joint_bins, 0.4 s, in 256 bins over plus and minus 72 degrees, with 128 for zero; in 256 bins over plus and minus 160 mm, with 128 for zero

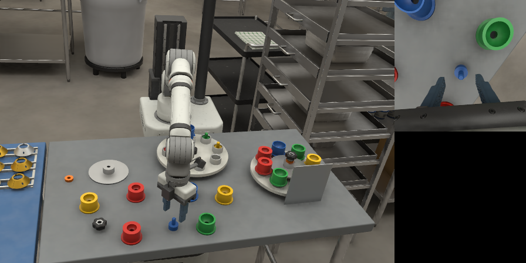R joints 9 51 60 0 70 45, 744 -110 64, -1 0 -100, 81 59 0, 54. Torso joints 470. Base. Camera 1642 -316 912, -82 23 -52, 21 97 10

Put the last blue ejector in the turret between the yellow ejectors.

128 129 128 128 127 128 126 128 128 128 128
